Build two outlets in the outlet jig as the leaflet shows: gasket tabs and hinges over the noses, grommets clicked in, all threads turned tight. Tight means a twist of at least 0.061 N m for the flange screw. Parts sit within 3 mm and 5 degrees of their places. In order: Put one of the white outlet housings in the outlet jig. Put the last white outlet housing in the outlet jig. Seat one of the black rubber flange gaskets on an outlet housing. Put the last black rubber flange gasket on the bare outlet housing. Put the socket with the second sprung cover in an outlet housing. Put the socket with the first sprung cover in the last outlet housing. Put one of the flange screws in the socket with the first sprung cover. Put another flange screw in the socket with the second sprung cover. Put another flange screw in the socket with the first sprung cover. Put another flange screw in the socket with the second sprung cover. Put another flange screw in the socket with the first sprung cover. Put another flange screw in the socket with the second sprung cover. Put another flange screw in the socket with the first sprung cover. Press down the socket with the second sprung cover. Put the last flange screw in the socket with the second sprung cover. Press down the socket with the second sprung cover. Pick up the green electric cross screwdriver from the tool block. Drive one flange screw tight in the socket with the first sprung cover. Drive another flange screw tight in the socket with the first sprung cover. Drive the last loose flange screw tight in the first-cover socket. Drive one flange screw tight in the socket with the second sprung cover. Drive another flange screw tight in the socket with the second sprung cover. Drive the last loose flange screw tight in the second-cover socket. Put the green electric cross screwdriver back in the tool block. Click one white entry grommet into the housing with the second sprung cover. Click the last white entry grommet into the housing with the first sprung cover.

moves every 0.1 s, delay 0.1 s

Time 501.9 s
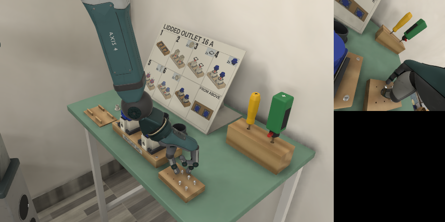C533 R520641399502599488600499509007t515531624i515563626m507544574e464505402

hold
R500500501i500499499
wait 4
Rt500504501i500497501
hold
Rt500504500i501496500
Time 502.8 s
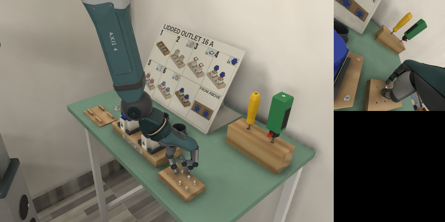C533 R520641400502599488600499509006t515532624i515561625m507544575e464505402

hold
Rt500502499i500497499m500500499
Rm500500498
Ri500499500
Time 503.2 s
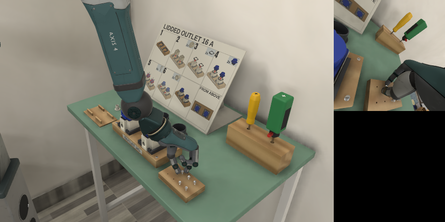C533 R520641400502599488600499509000t515536624i516557625m507544574e464505402

hold
Rt500501500
hold
hold
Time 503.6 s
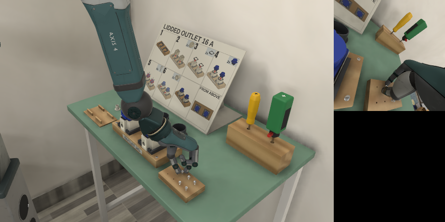C533 R520641400502599488600499509000t515536624i516557625m507544573e464505402

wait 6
Ri500499500m500500499
Rt500501500
hold
Rt500502500i500498500
Ri500498499
hold
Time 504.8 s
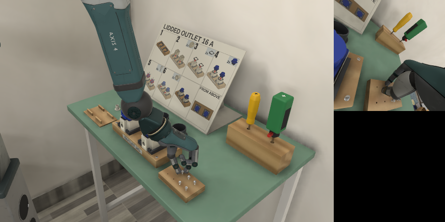C533 R520641400502599488600499509000t515536624i516557626m507544572e464505402

Rt500502499
hold
hold
R500499500i500498500
